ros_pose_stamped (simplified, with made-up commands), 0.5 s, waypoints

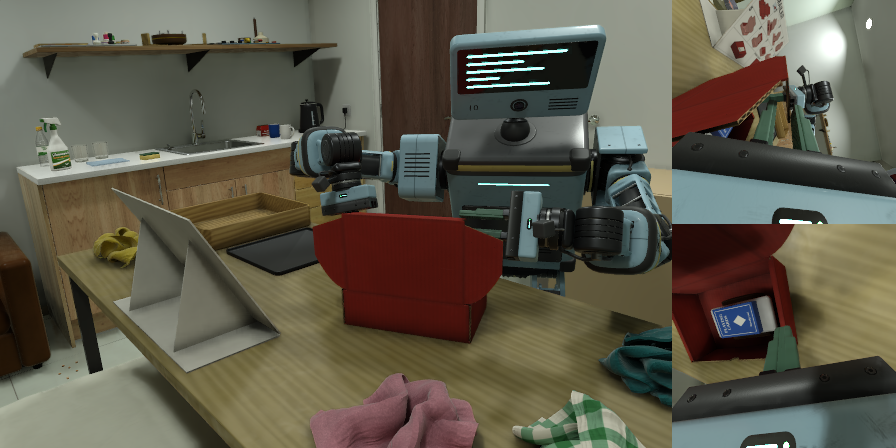R 567 -294 130, 27 20 -94, -4 -98 -22, 0. L 655 -56 215, -7 -100 0, -47 4 88, 20. Base. Camera 1561 56 475, -90 -35 -27, -35 93 -6
right_pose: {position: {x: 0.5671, y: -0.2942, z: 0.1296}, orientation: {x: -0.985, y: 0.035, z: -0.131, w: 0.104}}
right_gripper: {position: 0.0000}
left_pose: {position: {x: 0.6550, y: -0.0564, z: 0.2146}, orientation: {x: 0.678, y: -0.198, z: 0.147, w: 0.693}}
left_gripper: {position: 0.0202}
base: {forward: 0.0000, left: 0.0000, turn_left: 0.000}

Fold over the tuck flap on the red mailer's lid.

right_pose: {position: {x: 0.5846, y: -0.3410, z: 0.2396}, orientation: {x: -0.962, y: -0.023, z: -0.132, w: 0.237}}
right_gripper: {position: 0.0400}
left_pose: {position: {x: 0.6532, y: -0.0090, z: 0.2446}, orientation: {x: 0.753, y: -0.094, z: 0.041, w: 0.651}}
left_gripper: {position: 0.0601}
base: {forward: 0.0000, left: 0.0001, turn_left: 0.001}
